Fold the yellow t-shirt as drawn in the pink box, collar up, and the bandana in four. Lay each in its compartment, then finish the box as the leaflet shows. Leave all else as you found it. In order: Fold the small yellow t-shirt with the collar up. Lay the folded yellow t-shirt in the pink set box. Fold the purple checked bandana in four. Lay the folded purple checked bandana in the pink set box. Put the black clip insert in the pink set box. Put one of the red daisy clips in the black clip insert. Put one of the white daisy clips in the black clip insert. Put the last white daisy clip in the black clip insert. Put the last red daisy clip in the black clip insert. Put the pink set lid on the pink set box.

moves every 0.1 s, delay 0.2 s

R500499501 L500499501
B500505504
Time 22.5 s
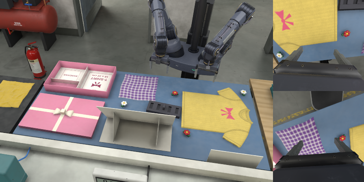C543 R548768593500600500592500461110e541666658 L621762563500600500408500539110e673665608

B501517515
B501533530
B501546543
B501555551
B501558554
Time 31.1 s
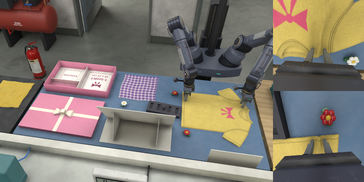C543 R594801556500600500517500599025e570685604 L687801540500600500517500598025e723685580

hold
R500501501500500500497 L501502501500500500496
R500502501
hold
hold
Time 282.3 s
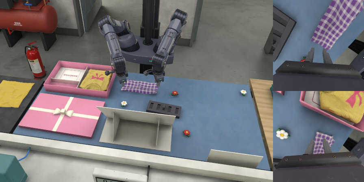C543 R484782574504597525468478592029e458696628 L544782575503599517468485594029e576681620

R506499502497483496500 L500498524494482499500
R506498502497483497500 L499499522495483499500e496487520
R507498501497483497500 L499499519496483500500e495489517
R508499501497483497500 L498499517496483500500e496491515
R509500501497483497500 L496499516496482500500
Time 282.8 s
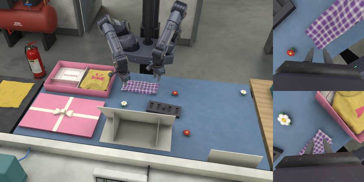C543 R487781574503598521440485579032e457695630 L544781586502600507441495580032e576672631

R511500502496482497500 L494501517496482500500
R512500501496482497500 L491501516496481500500
R515501501497481497500 L489501516496481500500
R516503501497482498500 L486502515497481501500
R518503501497482498503 L485502515497482501503
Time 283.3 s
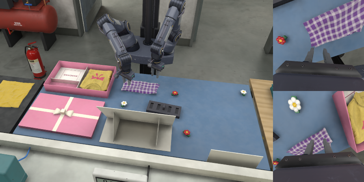C543 R492781575503599516418493556032e457694630 L541782594500600500418500557032e574667639

R519502501497483498500 L483503514498483501500
R520503500498485498500 L481503512498485501500
R521504500498488498500 L479504509499487501500
R521505500498490499500 L477505508500489501500
R522506500498492499500 L475507508500492501500
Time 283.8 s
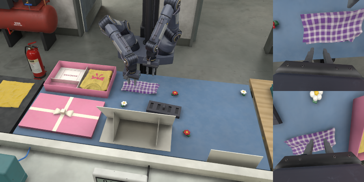C543 R502783574502599513405498530035e460696628 L533783601500600495405501530034e566666644

R522508500498493499500 L473508507500494500500
R519507500498495500500 L476507506500495500500
R514505500499497500500 L482505504
R509502501 L490502503
hold
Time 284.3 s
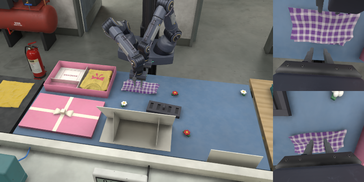C543 R512787574501599510402500518035e465698625 L520787604500600496402501518035e555668644

hold
hold
R500500505501500500500 L501500502
R501501510503500499497 L502500504500499500497
R502502515505500499500 L502500507500499500497
R502503518506500499500 L503501508
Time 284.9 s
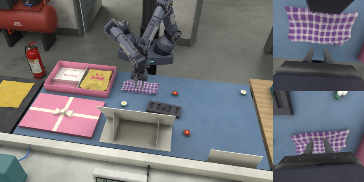C543 R514787574502599511401500517035e467699624 L519787604500600496402500518035e554669644

R502506519507500499500 L503502508
R502508518506500499500 L503502507
R501510515505500499500 L502502507
R501512513504500499500 L502502507
R501514510503500499497 L502502506501500500500
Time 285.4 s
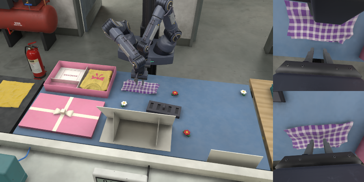C543 R515790582504598520401500517032e465700624 L520788607500600496401500517032e554668645

R501515508502500500500 L502502505
R500514506502500500500 L501502504
R500511504 L501501503
R500506502
hold
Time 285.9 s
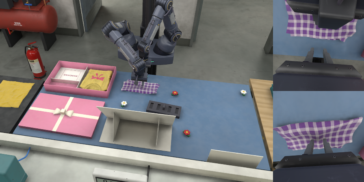C543 R515797587504596526401500517031e465703622 L521790610500600497401500517032e554668646

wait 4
R501500501
R501501501 L500500501
R501502502
R500502502
R500502502
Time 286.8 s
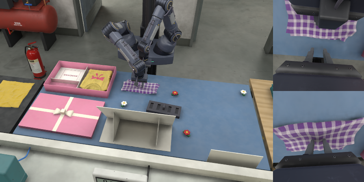C543 R515799588505596526401500517029e465705622 L521790610500600497401500517032e554668646

R500503501
R500503501500500500495
R500503502
hold
hold
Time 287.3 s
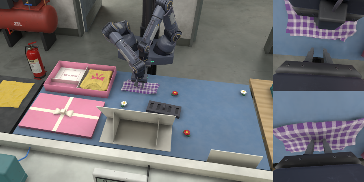C543 R515800588505596526402500517029e465705622 L521790610500600497401500517032e554668646

hold
R500502501
R500502501500500500496
hold
hold
hold
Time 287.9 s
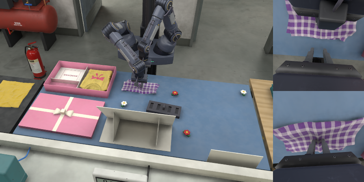C543 R515800588505596526402500517021e465705622 L521790610500600497401500517032e554668645

R500502502500500500496
hold
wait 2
R500502501500500500495
hold
hold
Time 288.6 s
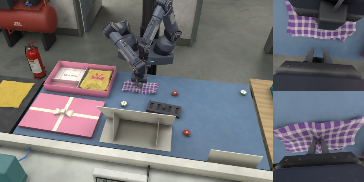C543 R515800588505597526402500517013e465705622 L521790610500600497401500517032e554668646

hold
R500502501500499500494
R500502501500499500494
R501502502500500500495
hold
hold
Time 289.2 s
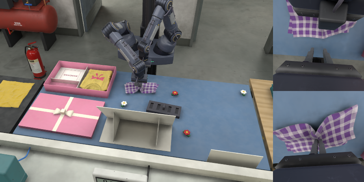C543 R515800588504597526401500517005e465705622 L521790610500600497401500517032e554668646

R500502501
hold
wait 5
R500501501502500500500
R500499499504500499500
R500496497506500499500
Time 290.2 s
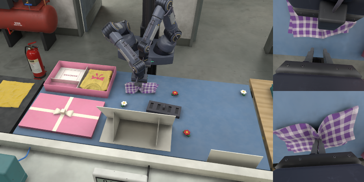C543 R515800588505596526402500517002e465705622 L521790610500600497401500517032e554668646

R501493497507500499500 L500499501
R501490496508499499500
R501490496508500498500
R500490495508500498500
R500491496508500499500
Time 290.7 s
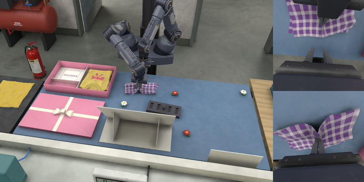C543 R515797586506593537401500517002e466709619 L521790610500600497401500517032e554668646

R501493497506500499500
R501495499505500499500
hold
hold
hold
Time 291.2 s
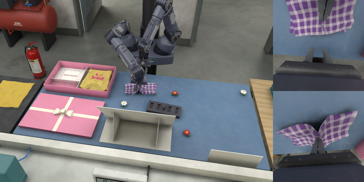C543 R515794584509588547402500517002e469714617 L521790610500600497401500517032e554668646

L499501499
L499502496499500501500
L498504494498500501500
L497505492497500500500
R500499501 L496506491497500500500
L495506490497501501503
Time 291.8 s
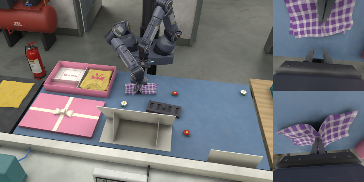C543 R515794584509588547401500517002e469715617 L520791608499600496401499517032e553669645

L496506490497500501500
L496506491497500501500
L497504493497500500500
L498503495
hold
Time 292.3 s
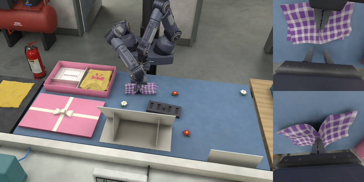C543 R515794584509588547401500517002e469714617 L518794603498600491401500517035e549671643

L500500499499500501500
hold
hold
R500499500502499500500 L500500500500499500500
R500498500504499500500 L500500500500498500500
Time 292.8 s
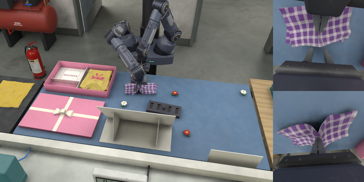C543 R515794584509588547401500517002e469714617 L517795602497599488402499517035e548672642

R501498500505500499500 L500500498501497500500
R501498500506500499500 L499500497501497500500
R500498500507500499500 L499501495501496499500
R500498501507500499500 L499501494502496499500
R500498501506500499500 L498501493503495500500
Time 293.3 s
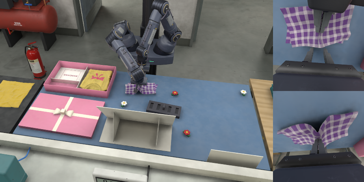C543 R515793584509584553401500517002e471718615 L517795600498599489401499514035e547673642

R500499500505500499500 L498501493503495500500
R500499500 L498502493503496500500
R500499501502500500500 L498502495503498500497
L500504497503499500509
L500506498502500500500
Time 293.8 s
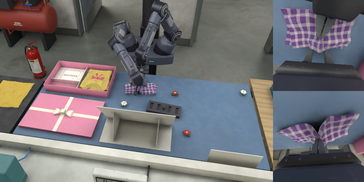C543 R515793583510578561401500517002e474724614 L516796597499600494400500506035e546675638

L500507499502500500500
L500505500
hold
hold
hold
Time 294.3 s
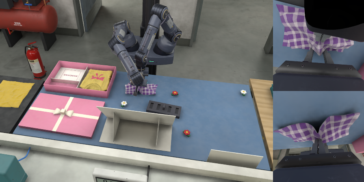C543 R515793583510578562401500517002e475724614 L516799595499600498400500505034e546678634

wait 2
L500496501500500499500
L500493501500500499495
L502494500
L504497499500500500490
L506499499
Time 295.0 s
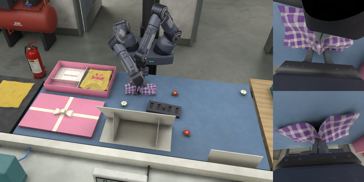C543 R515793583510578562401500517002e475724614 L516798595500600498400500505034e546677635

L505500500
L504503500
L502505500
L500504500
L500501501501500500503
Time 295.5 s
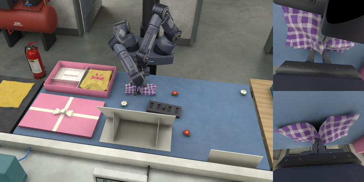C543 R515793583510578562401500517002e475724614 L518798595500600498400500505024e547677634

hold
L500499501500500500500
hold
L500500501
L501500500500500500497
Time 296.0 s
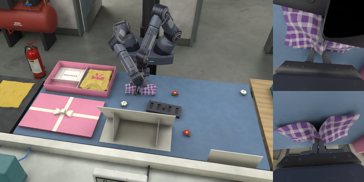C543 R515793583510578562401500517002e475724614 L518799595500600499400500505027e547678633

hold
L500499501
L500499501500500500509
L500499501
hold
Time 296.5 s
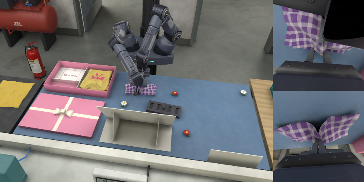C543 R515793583510578562401500517002e475724614 L518799595500600499400501505024e547678633

hold
L500501501
L500502501
L500502501
L500502501
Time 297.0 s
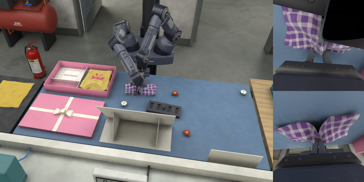C543 R515793583510578562401500517002e475724614 L518799595501600499400501505026e547678633

L500502501
L500502501500500500494
L500502501
L501502501
L501502501
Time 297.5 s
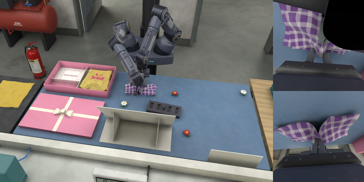C543 R515793583510578562401500517002e475724614 L518801595500600499400501505026e546679632

hold
L501502501
L501502501500500500497
hold
L501502501500500500494
hold
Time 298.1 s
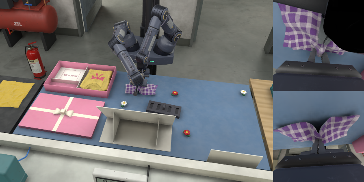C543 R515793583510578562401500517002e475724614 L518801594500600499400500505018e546679632

L501502501500500499494
L501502501500500499494
hold
hold
L501501502
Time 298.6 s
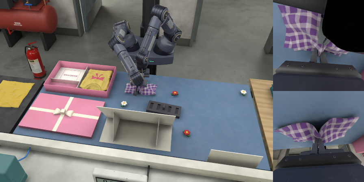C543 R515793583510578562401500517002e475724614 L518801594500600499400500505008e546679632

hold
L501502501
hold
hold
hold
hold
hold
hold
hold
L501501501
hold
hold
L501502501
hold
hold
hold
hold
hold
hold
L501501501
hold
L501502501
hold
hold
hold
hold
hold
hold
hold
hold
hold
L501501502
hold
L501502501
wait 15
R500500501500500500524
hold
hold
hold
hold
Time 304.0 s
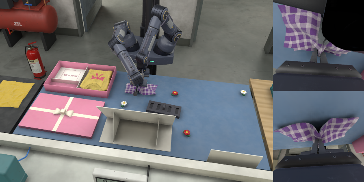C543 R515793583510578562401500517005e475724614 L518801594500600499400500505008e546679632

hold
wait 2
R500496498498500500500
R499492495497500500504
R499489492494500501500
R499490491492500501506
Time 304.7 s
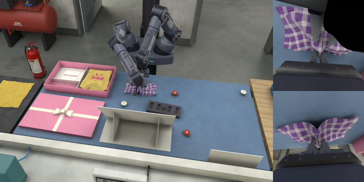C543 R515792583510579561401500517026e474724614 L518801594500600499400500505008e546679632

R499492490490500501500
R498494489488500502500 L501501501
R498496489487499502500
R499497490486499502500
R499498490486499502500
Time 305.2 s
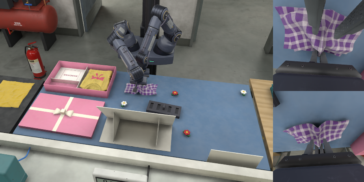C543 R514788577508588547401500516032e473717616 L518801594500600499400500505008e546679632

R499499490485499502503
R499501490486498502500
R499502492487498502500
R500503494490498501500
R500503496492499501503
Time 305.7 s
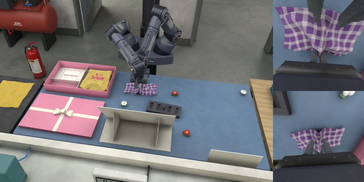C543 R514788572504597525401501514032e470708619 L518801594500600499400500505008e546679632

R500502498
hold
hold
R500500501
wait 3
R501499498499500500500
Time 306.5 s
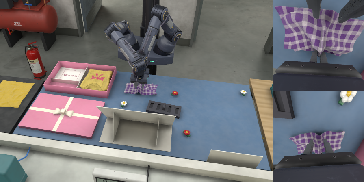C543 R513790570503599516401501512035e469705621 L518801594500600499400500505008e546679632

R501500496
R501501494498501500500
R501502494
R501503495498501501500
R501504497498501501500
R500506499
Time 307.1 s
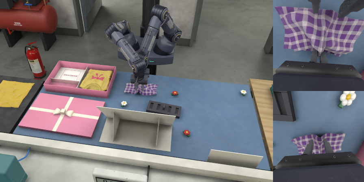C543 R514790567503599514401501513035e470706620 L518801594500600499400500505008e546679632

R500507500
R500509501
R501509500
R500508500499501500500
R500506501
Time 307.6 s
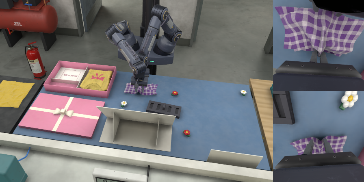C543 R514793566502599512401500514035e471707620 L518801594500600499400500505008e546679632

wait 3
R500499501500500500496
hold
R500499500500500500491
hold
R501500501
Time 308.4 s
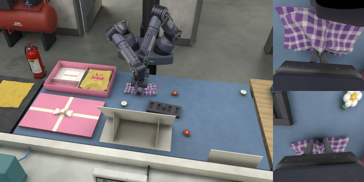C543 R514796566502599511401500515035e471708619 L518801594500600499400500505008e546679632

hold
R501499501500500500495
R500499501
hold
R500500501500500500495
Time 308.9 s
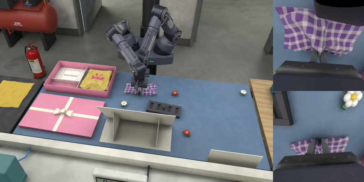C543 R514796566502599511401500515021e471708619 L518801594500600499400500505008e546679632

hold
hold
hold
R500499501500500500492
R500499501500500500492
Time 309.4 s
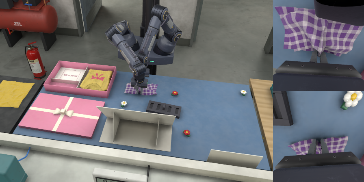C543 R514796566502599512401500515016e471708619 L518801594500600499400500505008e546679632

R500499501500500500495
hold
hold
hold
hold
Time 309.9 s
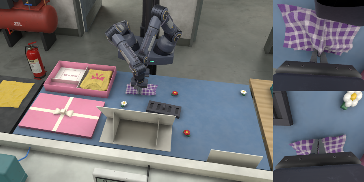C543 R514796566502599512401500515002e471708619 L518801594500600499400500505008e546679632

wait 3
R501497500 L501498501
R501494500 L501494502500501500500
R500490501 L501488502500502501500
R500488502499500500500 L501484501499502501500
R500486502 L500482500499502500500
R500485501 L500481501500502500500
R500485501500500501500 L501480501500502500500
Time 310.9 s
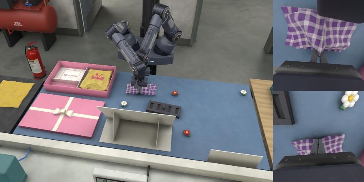C543 R514793566502599511401501515002e470707620 L518797595500600498400500507008e549677634

R500484501 L501480501
R500483501 L500481501500502500500
R500483500 L500481501
R500484500 L500481501500502500500
R500483501 L501481501
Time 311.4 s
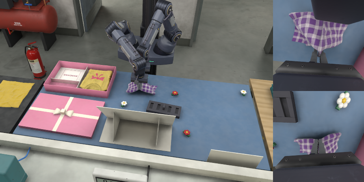C543 R514785566502599511401500515002e471703622 L518787595500600498401500510008e553672638

R500483501499500500500 L501481501500501500500
R500483501 L500480501500501500500
R500483501 L500480501500502500500
R500482501500501500500 L500481501
R500481501 L501481501500501500500
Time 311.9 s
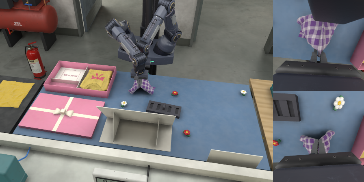C543 R514777566502599510401500515002e471699624 L518778595499600498401500513008e557669642

R500481501 L500481501500501500500
R500481501 L500480500
R500481501 L500480501500501500500
R500481501 L501481501
R500481501 L501481501500501500500
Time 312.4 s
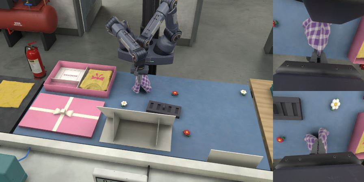C543 R514768566502599510401500516002e471696626 L518768595499600498401500515008e562666645

R500480501 L500480501
R500479501499501500500 L500480501500501500500
R500480501 L500481501
R500482501 L500483501
R500485501 L500486501
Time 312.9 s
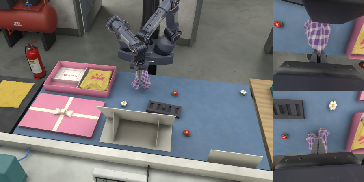C543 R514758566502599510401500516002e472693628 L518758595499600499401500516008e565664648

R500488501 L500489501
hold
R500497501
hold
hold
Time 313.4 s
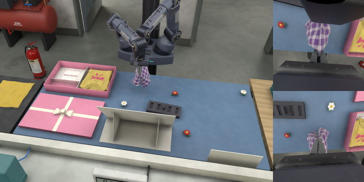C543 R514751566502600509401500517002e473692629 L518752595499600498401499517008e567663650

hold
hold
hold
hold
hold
